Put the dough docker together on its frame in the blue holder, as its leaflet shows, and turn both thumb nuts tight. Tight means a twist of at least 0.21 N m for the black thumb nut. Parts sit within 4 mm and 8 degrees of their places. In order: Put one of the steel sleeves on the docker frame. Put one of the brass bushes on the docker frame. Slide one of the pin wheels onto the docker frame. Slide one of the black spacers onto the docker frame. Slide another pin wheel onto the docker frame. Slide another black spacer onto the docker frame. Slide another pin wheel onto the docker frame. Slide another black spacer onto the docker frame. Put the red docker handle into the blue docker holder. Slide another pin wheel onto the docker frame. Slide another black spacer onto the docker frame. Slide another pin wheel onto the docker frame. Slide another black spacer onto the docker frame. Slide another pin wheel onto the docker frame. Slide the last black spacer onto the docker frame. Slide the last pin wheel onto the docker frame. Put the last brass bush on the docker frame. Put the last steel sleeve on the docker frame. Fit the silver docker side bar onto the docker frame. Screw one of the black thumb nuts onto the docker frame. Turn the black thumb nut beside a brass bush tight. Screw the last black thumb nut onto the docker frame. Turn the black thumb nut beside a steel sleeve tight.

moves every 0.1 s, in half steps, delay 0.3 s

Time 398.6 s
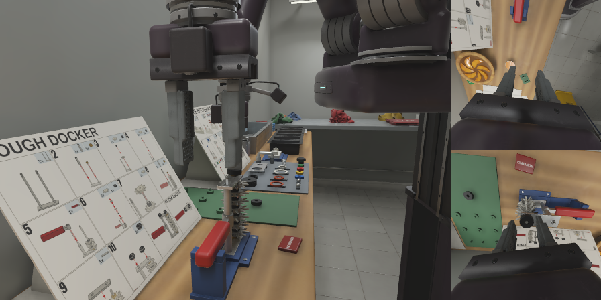C511 R505539403500600501501501400041e535423427 L496520326500600500596500473042e531407350

R514516544498432483500
R517518546493432489500
R518518545489432491500
R517520544488430493500
R515522545488430493500
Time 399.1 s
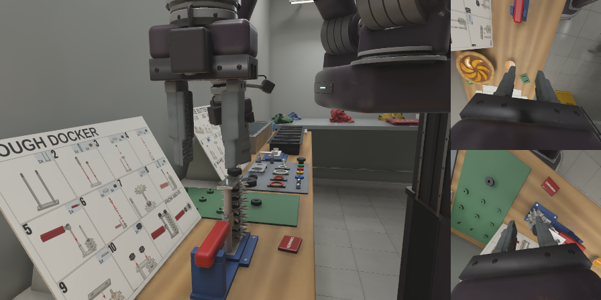C511 R508539412515598511553501415041e531425429 L496520326500600500596500473042e531407350

R517522544488432493500
R515522542488432493500
R515524542488430493500
R513524538488430493500
R514524537488432493500
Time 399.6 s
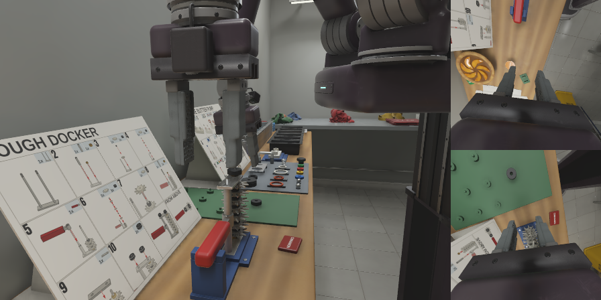C511 R512545423516598510591489460041e528426434 L496520326500600500596500473042e531407350

R514524537487430495500
R514526537487430495500
R514528537487432495500
R513528535487432495500
R513530535487430495500
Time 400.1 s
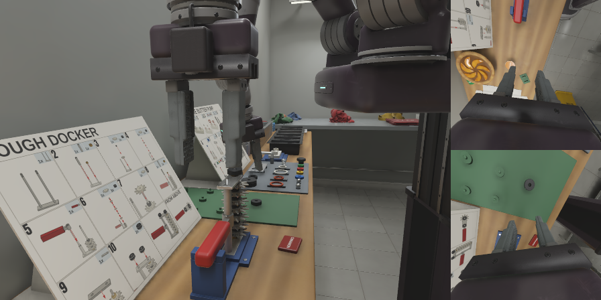C511 R516553434518598508593481532041e525430439 L496520326500600500596500473042e531407350

R514530537485430496500
R513528535485430496500
R511528531486434499500
R510528526488446506500
R508530522489460514500
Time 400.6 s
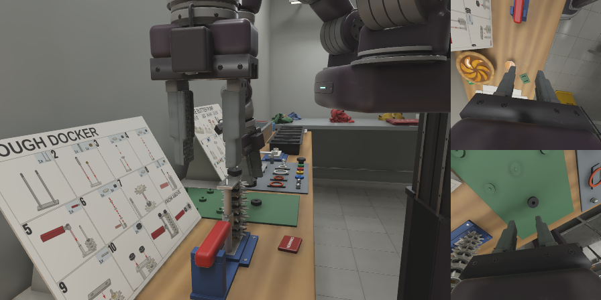C511 R519561444519598506551485585041e520436445 L496520326500600500596500473042e531407349

R507534513491478524500
R504532508492492529500
R505518504494498521500
hold
hold
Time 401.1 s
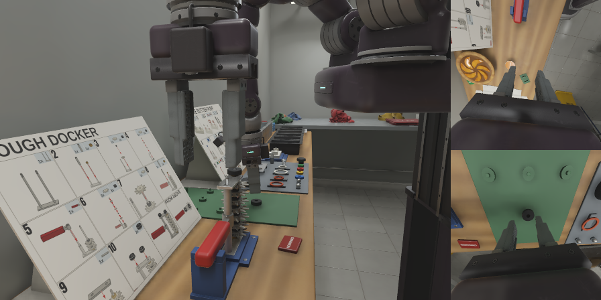C511 R521570450508600502510497599041e518443450 L496520326500600500596500473042e531407349

hold
R502512504500502500500 Le506506505
R503526510501504498500
R504528508
R502524504
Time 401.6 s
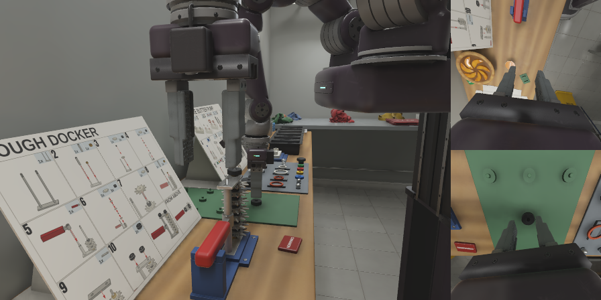C511 R521573451500600500509500600041e519446450 L496520326500600500596500473042e531407349

R503518502
R502508501
R502502501
hold
hold
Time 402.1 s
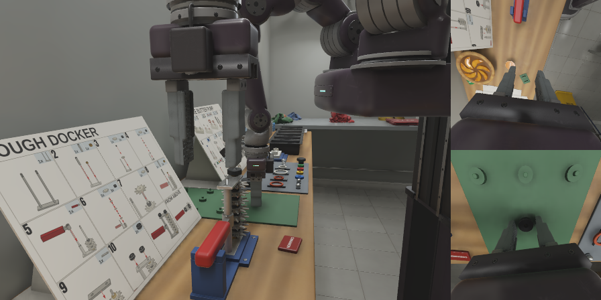C511 R522580452501600500511500599041e517453451 L496520326500600500596500473042e532408350

R503498502500500500483
hold
R502500501
hold
hold
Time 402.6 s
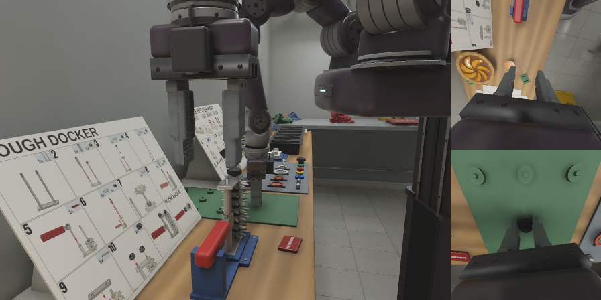C511 R522580452500600500511500599029e517453451 L496520326500600500596500473042e532408350

hold
R502478501
R503454500
R499430492
R496416479500498500500
R491422463498488499500
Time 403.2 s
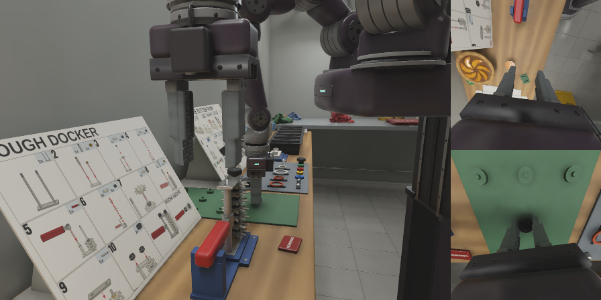C511 R521578452500600500511500599029e518451451 L496520326500600500596500473042e532408350

R485434448498476499500
R478438434501470498500
R475440422500468500500
R477442416500468500500
R477440413498468499500
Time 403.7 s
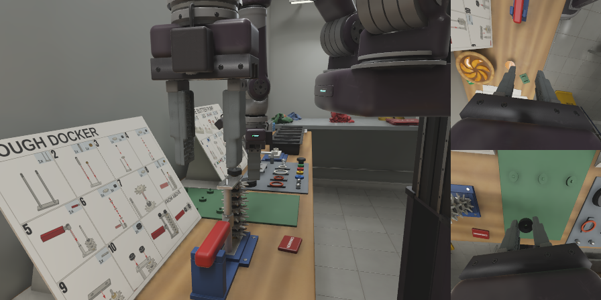C511 R518557442500600500498500600029e525432446 L496520326500600500596500473042e532408350

R474438413498468499500
R475440415498468499500
R475450415498472499500
R474462413498476499500
R472478407
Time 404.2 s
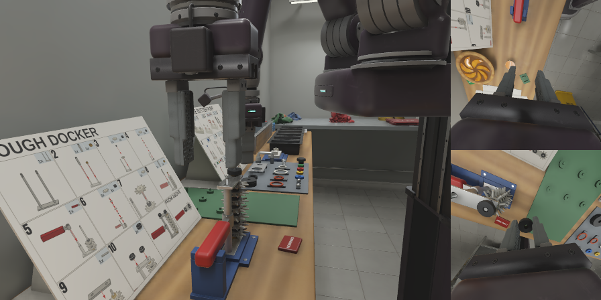C511 R511541419500600501468499595029e534421436 L496520326500600500596500473042e532408350

R472490407499496502500
R476502420
R483510441
R492520468
R499528489
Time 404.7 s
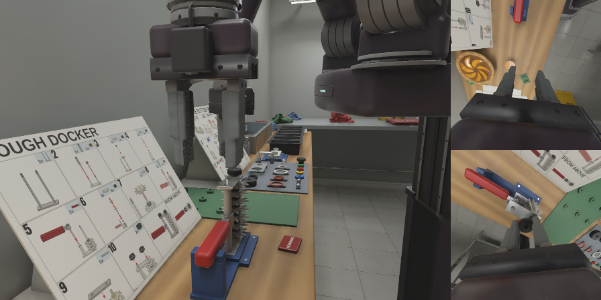C511 R503534394501600501455499589029e536423425 L496520326500600500596500473042e532408350

R501518498
R502504501
hold
hold
R503500502
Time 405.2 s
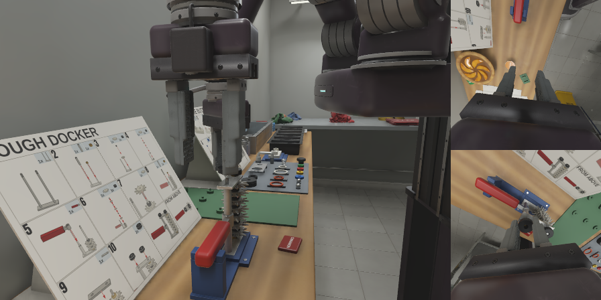C511 R501539388500600501455500589029e534430420 L496520326500600500596500473042e532408350

R503504502
R503506502500524500500
R503506502498570499500
R503504502498550499500
R503504502500468500500
R502504501500460503500
R503504500499532502500
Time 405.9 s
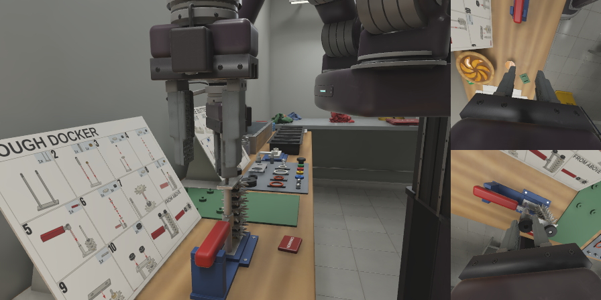C511 R501541388501600500479500598029e534431420 L496520326500600500596500473042e532408350

R502504501500538500500
R502504501500468500500
R502502501500436500500
R502500501500462500500
hold
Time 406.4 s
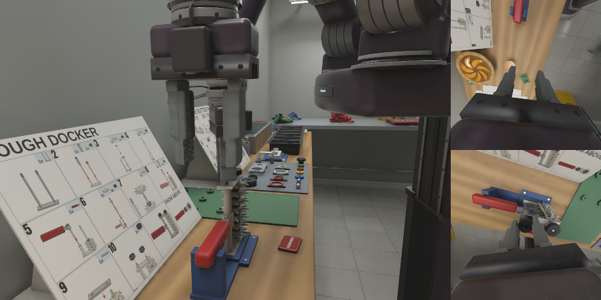C511 R501542388500600500483500599029e533432419 L496520326500600500596500473042e532408350

hold
R503498502499506502500
R503500502499546502500
R503502502500588500500
R504502501498604499500
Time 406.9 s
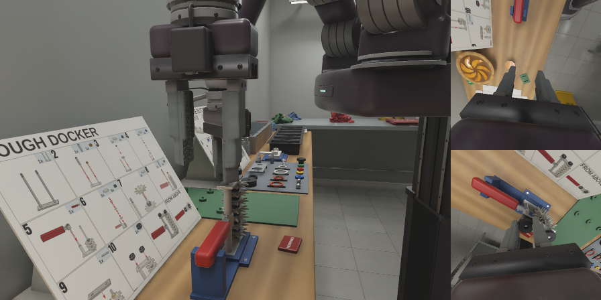C511 R501543388501600500456500590029e533432419 L496520326500600500596500473042e532408350

R504502501498608499500
R503502500498610499500
R503502500498610499500
R503502500498610499500
R502502497498610499500
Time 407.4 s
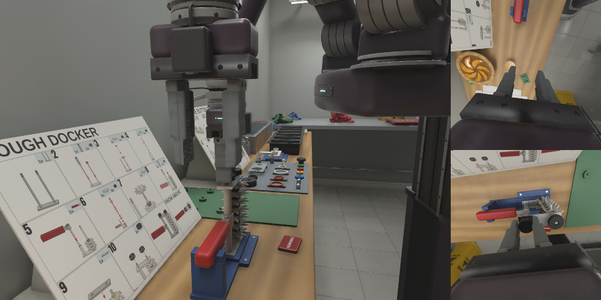C511 R501543388500600500519500598029e533432419 L496520326500600500596500473042e532408350

R502500497500610500500
R502500497500610500500
R500500497497610500500
R500500497497610500500
R500500497497610500500
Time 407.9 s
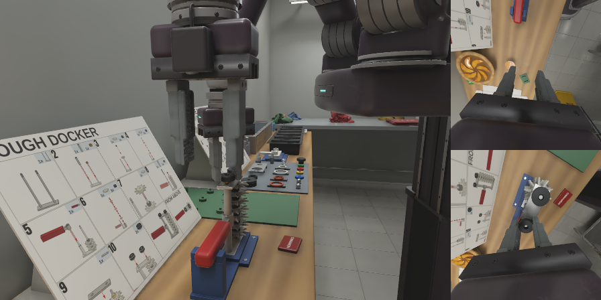C511 R501543389500600501597500522029e533432419 L496520326500600500596500473042e532408350

R500500497497610500500
R497500498497610500500
R497502498497610500500
R497500498499610502500
R497500498499610502500
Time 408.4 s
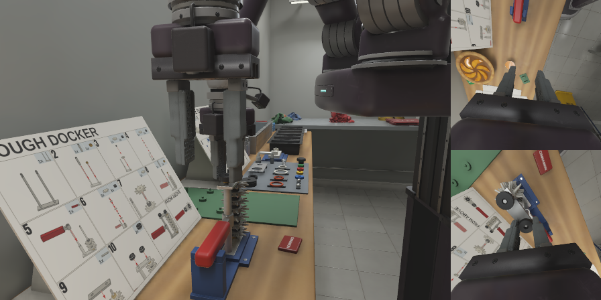C511 R502543388501600501568500427029e533433419 L497520326500600500596500473042e532408350

R497502500497610500500
R497502500499610502500
R497500500499610502500
R496500502499610502500
R498502503499610502500
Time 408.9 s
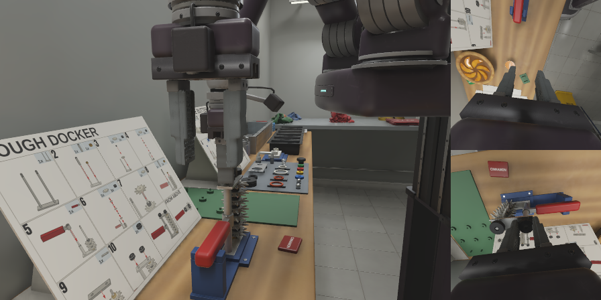C511 R502543388501600501471501404029e533433419 L497520326500600500596500473042e532408350

R498502503499610502500
R498500503499610502500
R499502504499602502500
R500502503500564500500
hold
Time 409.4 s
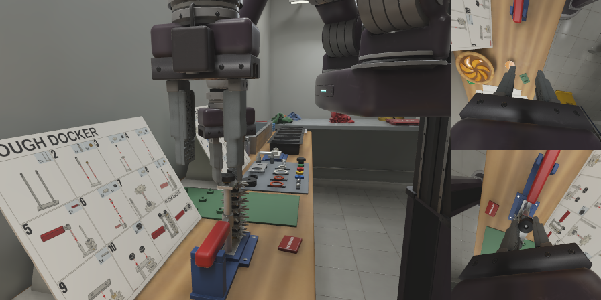C511 R501543388501600500403501478029e533433419 L497520326500600500596500473042e532408350

hold
hold
R500498503500500500510
R502500504500492500508
R501500506500454503500
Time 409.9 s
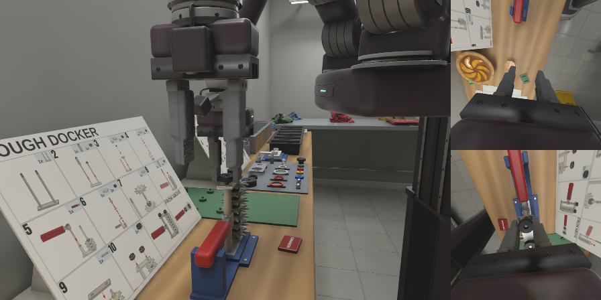C511 R501543388501600500403501526029e533433419 L496520326500600500596500473042e532408350

R502498504500414503500
R502496501500396500500
R503498500500392500500
R502498501500390500500
R503498502500390500500
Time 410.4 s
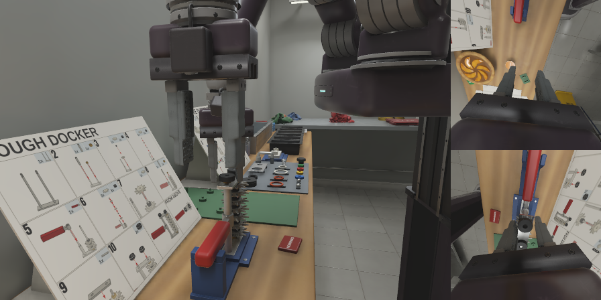C511 R501543388500600500402500482037e534433419 L496520326500600500596500473042e532408350

R503498502500392500500
R503498502502392501500
R502498501502392501500
R502498501500392500500
R502498501500392500500
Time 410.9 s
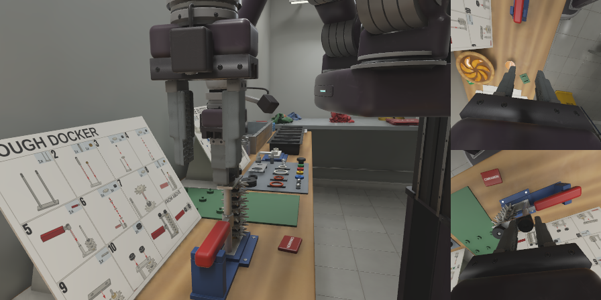C511 R501543388500600500467500406037e533433420 L496520326500600500596500473042e532408350

R503498502500392500500
R503498502500390500500
R503498502500390500500
R502498501500392503500
R502500501500392503500
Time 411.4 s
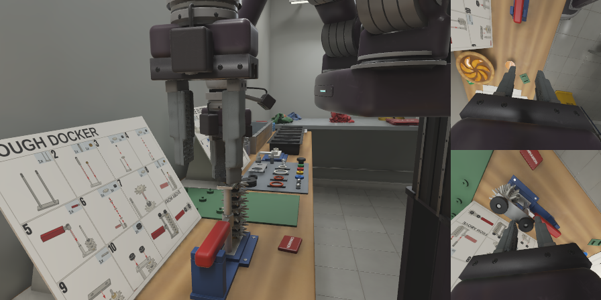C511 R501543388501600500565500424037e533433419 L496520326500600500596500473042e532408350

R503500502500392500500
R503498502500392500500
R502498501502392501500
R502498501502392501500
R503498502500392500500
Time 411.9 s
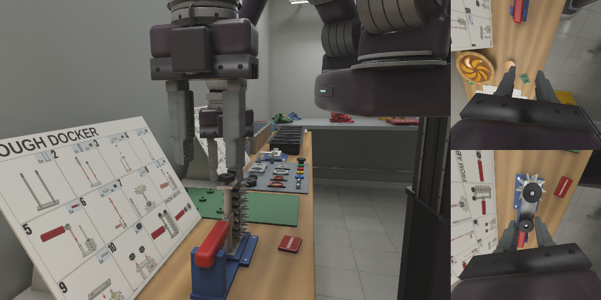C511 R501543388501600500598499518037e533433420 L496520326500600500596500473042e532408350

R503498502499390502500
R502498501499390502500
R502498501500392500500
R503498502502392501500
R503498502500400503500
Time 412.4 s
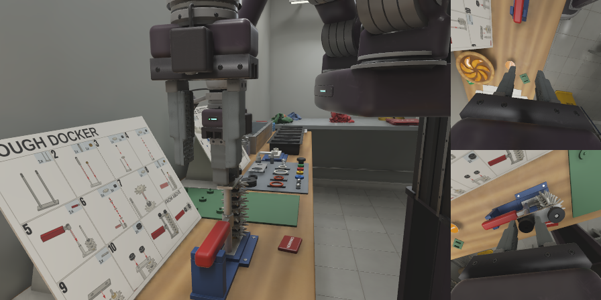C511 R501543388500600500534500594037e534433420 L496520326500600500596500473042e532408350

R502498501500438500500
hold
R503498502500498500500
R503498502499500502489
hold
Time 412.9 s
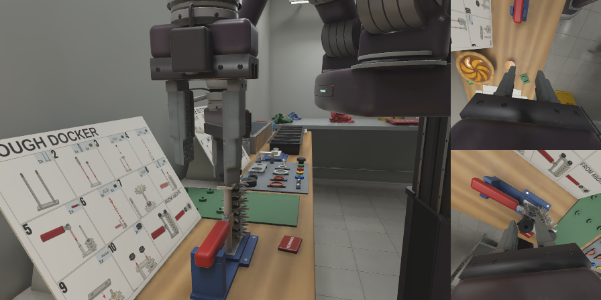C511 R501543388500600501456500590037e534433419 L496520326500600500596500473042e532408350

hold
hold
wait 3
R502498501500546500500
R502498501498594499500
R502498501498608499500
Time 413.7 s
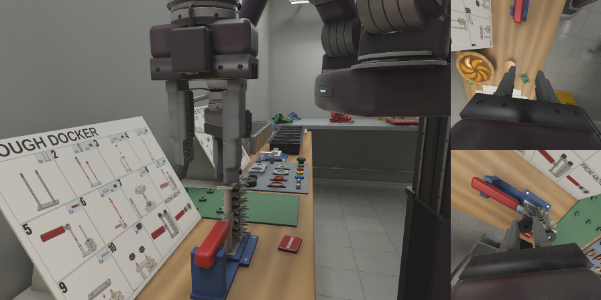C511 R501543388500600500456500590029e534433420 L496520326500600500596500473042e532408350

R502498501500608500500
R502498501500608500500
R502498501498610499500
R502498501498610499500
R502498501500608500500
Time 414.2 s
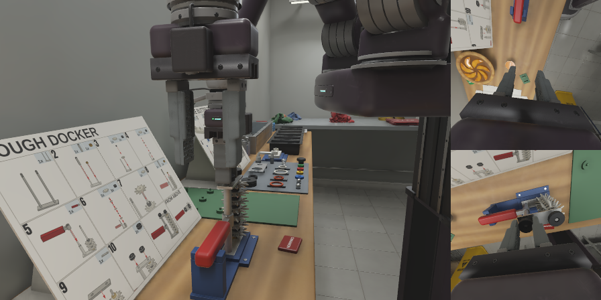C511 R501543388500600500540500592029e534433420 L496520326500600500596500473042e532408350

R502498501500608500500
R500498500500610500500
R500498500500610500500
R500498500498608499500
R500498500497608500500
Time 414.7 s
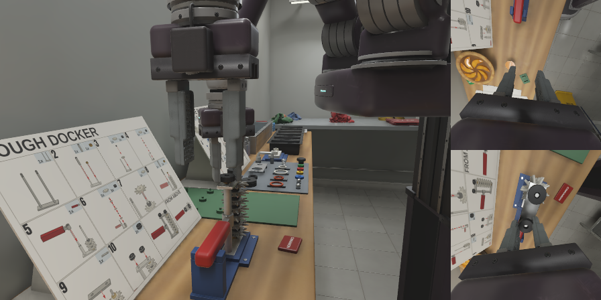C511 R501543388500600500599500511029e534433420 L496520326500600500596500473042e532408350

R500498500499608502500
R500498500500608500500
R500498500498610499500
R499498502497610500500
R499498502499608502500
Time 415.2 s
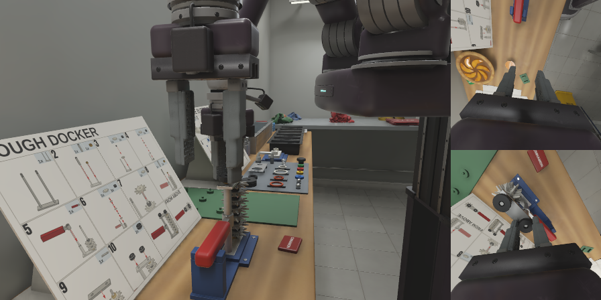C511 R501543388500600501559500420029e534433420 L496520326500600500596500473042e532408350

R499498502500608500500
R499498502500608500500
R499498502499610502500
R499498502499610502500
R499498502500608500500
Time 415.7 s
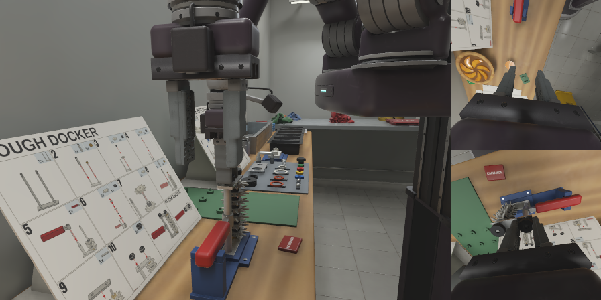C511 R501543388501600501460501408029e534433419 L497520326500600500596500473042e532408350

R500498503500608500500
R500498503499608502500
R500498503499602502500
R500496503499564502500
hold
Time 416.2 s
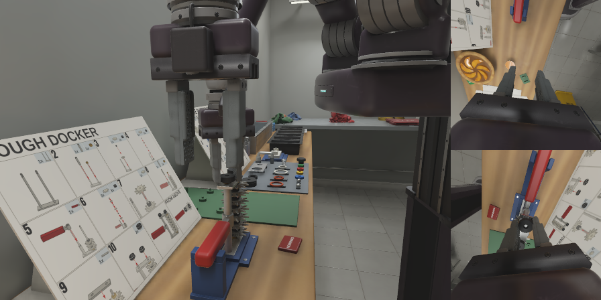C511 R501543388501600501401501489029e534433419 L496520326500600500596500473042e532408350

R500496503500502500500
hold
hold
R500498503500498500508
R500498503500490500500
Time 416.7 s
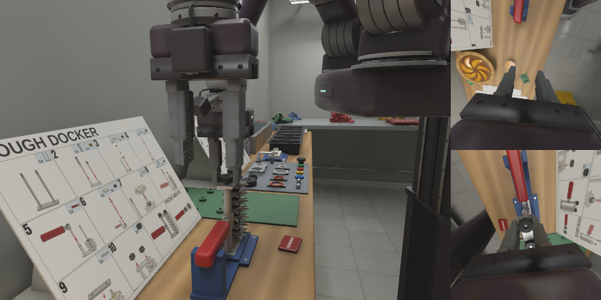C511 R501543388501600500404501528029e534433420 L496520326500600500596500473042e532408350

R500500503500452503500
R502500501500412503500
R504498501500394500500
R504498501500390500500
R503498502500392500500
R502498501500392500500
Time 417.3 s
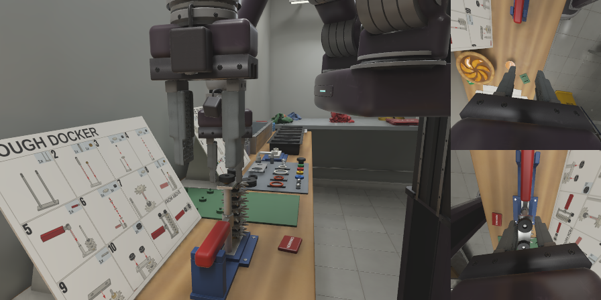C511 R501544388500600500400500493037e534433420 L496520326500600500596500473042e532408350

R502498501500392500500
R503498502502392501500
R503498502502390501500
R502498501500390500500
R502498501500392500500
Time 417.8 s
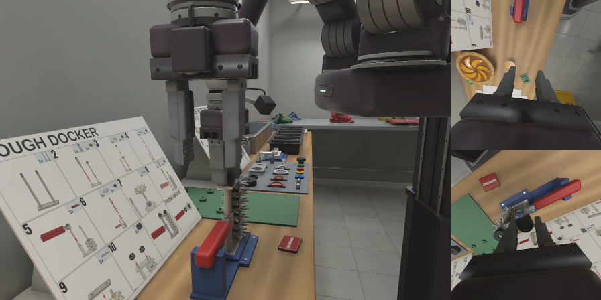C511 R501544388501600500456500410037e534433420 L496520326500600500596500473042e532408350

R503498502500392500500
R503498502500392500500
R502498501500392500500
R502498501500390503500
R503498502500392503500
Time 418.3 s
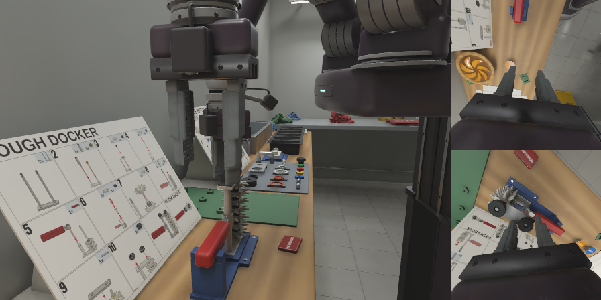C511 R501544388500600500548500412037e534433420 L496520326500600500596500473042e532408350

R503498502500392500500
R502498501500392500500
R502498501502392501500
R503498502502390501500
R503498502500392500500
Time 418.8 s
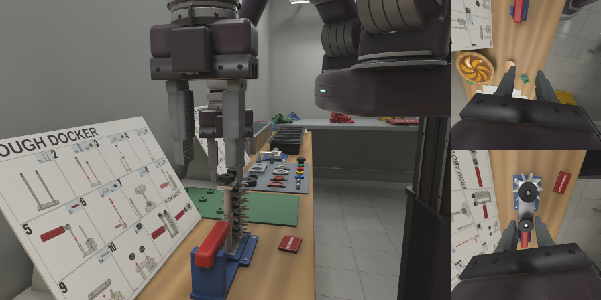C511 R501543388501600500600500507037e534433420 L496520326500600500596500473042e532408350

R502498501499392502500
R502500501499392502500
R503500502500390500500
R503498502500390500500
R502498501499400502500
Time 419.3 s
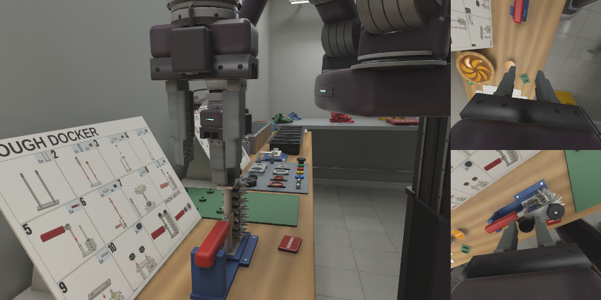C511 R501543388500600500544500590037e534433420 L496520326500600500596500473042e532408350

R502498501499440502500
R503498502500478500500
hold
R502498501500502500490
hold
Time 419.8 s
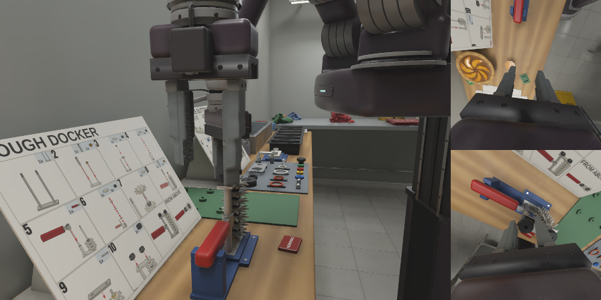C511 R501544388500600500457500590037e534433420 L496520326500600500596500473042e532408350

hold
hold
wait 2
R503498502500546500500
R503498502500592500500
R502498501500608500500
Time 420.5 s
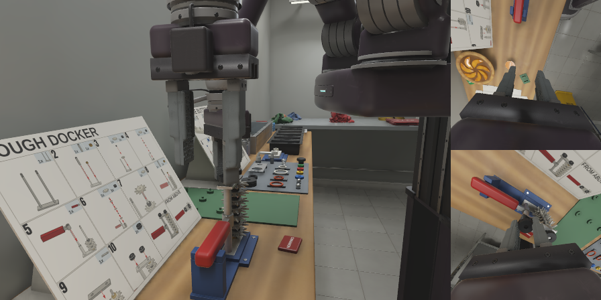C511 R501544388501600500456500590029e534433420 L496520326500600500596500473042e532408350

R502498501500610500500
R502498501500610500500
R502498501500608500500
R502498501500608500500
R502498501500608500500
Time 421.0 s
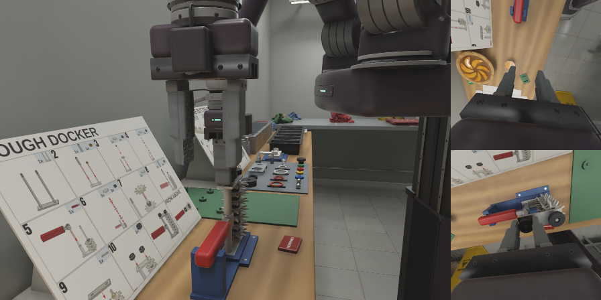C511 R501544388500600500541500591029e534433420 L496520326500600500596500473042e532408350

R502498501498610499500
R500498500498610499500
R500498500500608500500
R500498500500608500500
R500498500499608502500
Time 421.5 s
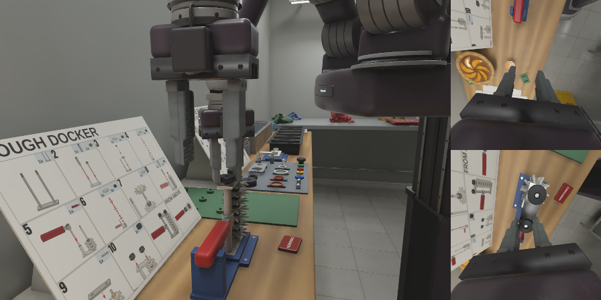C511 R501544388501600500599499511029e534433420 L496520326500600500596500473042e532408350

R500498500499610502500
R500496500498610499500
R500496500498608499500
R499496502499608502500
R499496502499608502500
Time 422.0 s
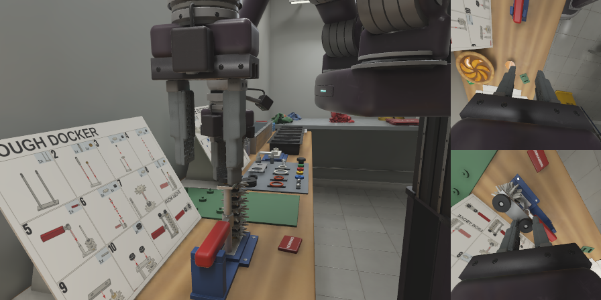C511 R501544388500600501559500419029e534433420 L496520326500600500596500473042e532408350

R499496502499610502500
R499496502499610502500
R499496502497608500500
R499496502498608499500
R499496502500610500500
